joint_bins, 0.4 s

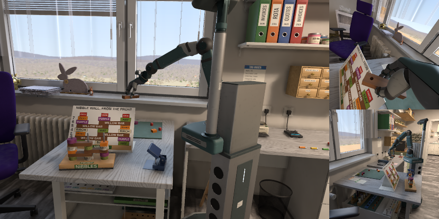R joints -29 10 108 19 34, 544 306 1101, -1 38 -92, 100 4 0, 25, tips 15 25 124, 24 64 126, 6 68 124. Torso joints 613. Base. Camera -703 925 1341, 79 -57 -23, -58 -81 4

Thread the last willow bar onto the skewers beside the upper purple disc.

128 128 128 128 128 28 128 124 130 128 130 129 128 129 129 128 128 128 128
